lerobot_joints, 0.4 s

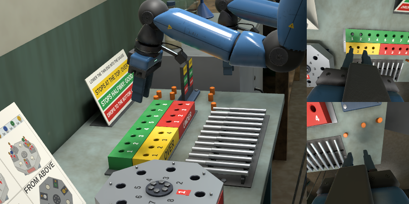R joints 18 -11 112 0 -101 -14, 351 -305 126, 0 0 -100, -6 -100 0, 34. L joints -12 12 99 1 -96 -2, 549 115 200, 25 -7 -97, -24 -97 1, 28. Torso joints 827. Base. Camera 219 1328 681, 22 -90 -37, -98 -21 -8
{"right_j1.pos": 18.1, "right_j2.pos": -11.0, "right_j3.pos": 112.4, "right_j4.pos": -0.3, "right_j5.pos": -101.5, "right_j6.pos": -14.4, "right_grip.pos": 37, "left_j1.pos": -11.8, "left_j2.pos": 12.0, "left_j3.pos": 98.7, "left_j4.pos": 0.9, "left_j5.pos": -95.9, "left_j6.pos": -1.7, "left_grip.pos": 30, "t1.pos": 826.5, "forward.pos": 0.0, "left.pos": 0.0, "turn_left.pos": 0.0}

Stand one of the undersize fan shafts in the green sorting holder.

{"right_j1.pos": 3.7, "right_j2.pos": -19.2, "right_j3.pos": 111.5, "right_j4.pos": 0.0, "right_j5.pos": -92.5, "right_j6.pos": 1.2, "right_grip.pos": 37, "left_j1.pos": -10.7, "left_j2.pos": 11.1, "left_j3.pos": 99.2, "left_j4.pos": 1.2, "left_j5.pos": -94.9, "left_j6.pos": -3.5, "left_grip.pos": 30, "t1.pos": 826.6, "forward.pos": 0.1, "left.pos": 0.1, "turn_left.pos": 0.0}
